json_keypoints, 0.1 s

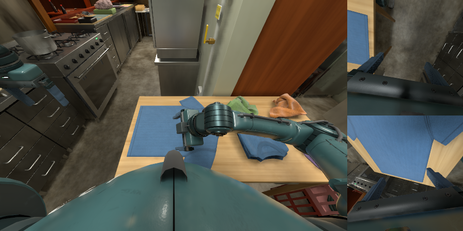R 356 -14 934, 36 43 -83, -90 -8 -44, 110. L 402 435 1051, 0 0 -100, 0 100 0, 110. Base. Head 0 49. Camera 107 0 1318, 66 0 -75, 0 -100 0
{"right": {"points": [312.6, -66.1, 1032.9, 414.4, -9.0, 962.2, 298.0, -19.9, 905.4]}, "left": {"points": [402.5, 435.2, 1171.2, 402.5, 500.1, 1051.1, 402.5, 370.1, 1051.2]}, "base": [0.0, 0.0, 0.000], "head": [0.001, 0.851]}

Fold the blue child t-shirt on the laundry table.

{"right": {"points": [295.2, -83.7, 1019.6, 386.4, -46.1, 925.2, 261.3, -54.0, 890.7]}, "left": {"points": [402.6, 435.2, 1171.3, 402.5, 500.1, 1051.2, 402.5, 370.1, 1051.3]}, "base": [-0.2, -0.2, 0.000], "head": [0.002, 0.851]}
